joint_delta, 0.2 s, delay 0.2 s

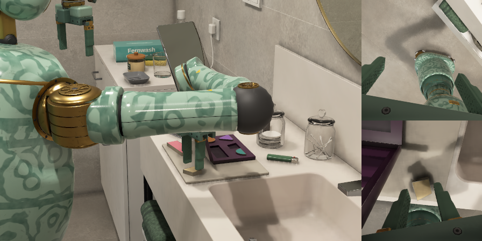R joints 106 52 -95 120 -122 105 47, 439 -211 39, 0 0 -100, -20 -98 0, 38. L joints 136 50 -97 104 163 -130 103, 452 247 243, 0 0 -100, 0 -100 0, 110. Torso joints 257. Base. Camera -527 -1088 603, 68 65 -33, 69 -73 0

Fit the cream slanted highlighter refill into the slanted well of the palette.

R485502495503489486508500 B500500500
